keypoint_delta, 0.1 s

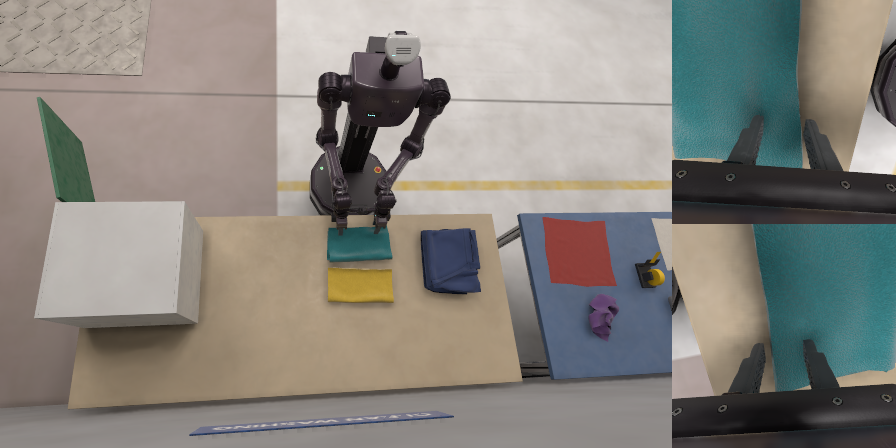R 214 1834 622, 6 96 -28, 3 -29 -96, 40. L 384 1834 635, -4 97 -26, -3 26 97, 42. Base. Camera 2686, 10 94 33, 99 -10 0

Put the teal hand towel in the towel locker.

R502508501500500498500499498 L502508499 B500500500
